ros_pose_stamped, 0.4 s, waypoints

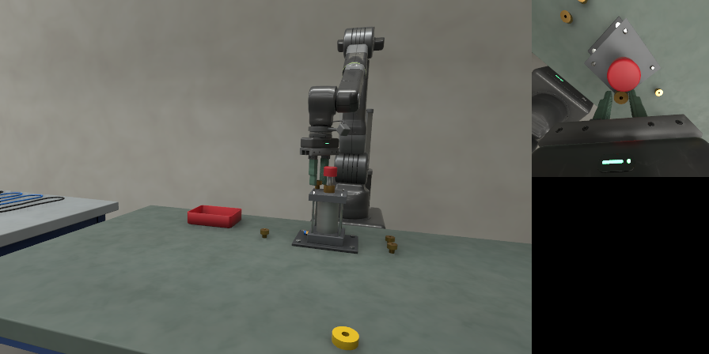R 382 -81 166, 0 0 -100, 81 -59 0, 30. Base. Camera 1302 32 300, -95 -28 -14, -28 96 3
pose: {position: {x: 0.3822, y: -0.0807, z: 0.1656}, orientation: {x: -0.891, y: -0.455, z: 0.000, w: 0.000}}
gripper: {position: 0.0299}
base: {forward: 0.0000, left: 0.0000, turn_left: 0.000}

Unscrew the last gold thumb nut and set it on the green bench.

pose: {position: {x: 0.3822, y: -0.0810, z: 0.1651}, orientation: {x: -1.000, y: 0.013, z: 0.000, w: 0.000}}
base: {forward: -0.0001, left: -0.0002, turn_left: 0.000}
